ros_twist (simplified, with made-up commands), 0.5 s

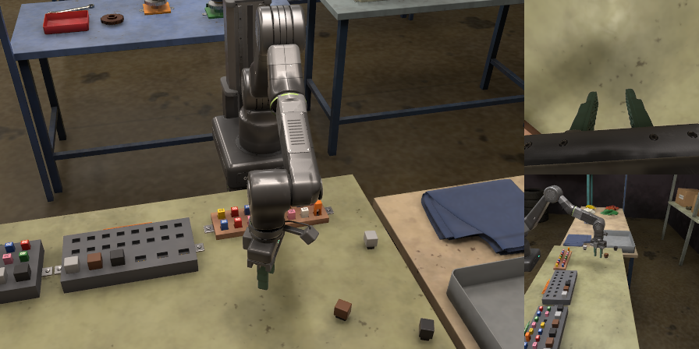R 678 -141 96, -1 0 -100, 87 -49 -1, 36. Base. Camera 1478 -339 971, -78 18 -60, 23 97 0

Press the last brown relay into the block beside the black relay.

twist: {linear: {x: 0.088, y: 0.207, z: -0.025}, angular: {x: -0.01, y: -0.01, z: -0.27}}
gripper: {position: 0.036}
cmd_vel: {linear: {x: 0.000, y: 0.000}, angular: {z: 0.000}}
